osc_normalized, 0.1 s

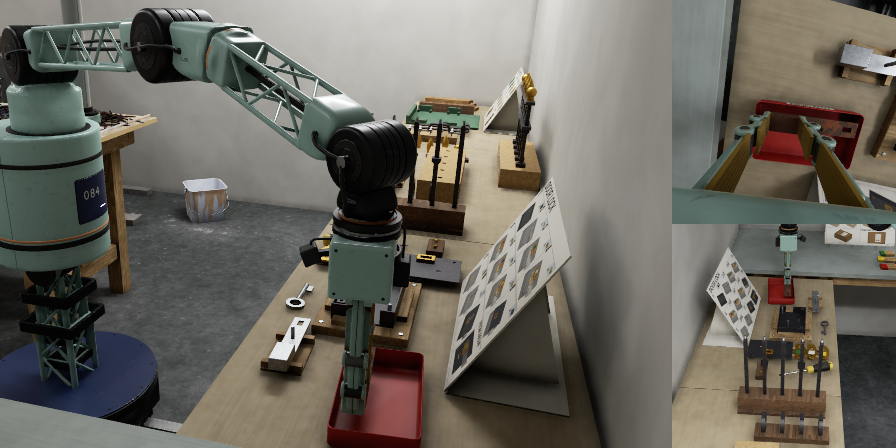R 961 -603 830, 0 0 -100, -8 100 0, 51. Base. Camera 1087 -1349 1362, -20 91 -35, 97 23 4

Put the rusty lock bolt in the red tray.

[-0.001, 0.002, -0.054, 0.000, 0.000, 0.000, 0.53, 0.000, 0.000, 0.000]
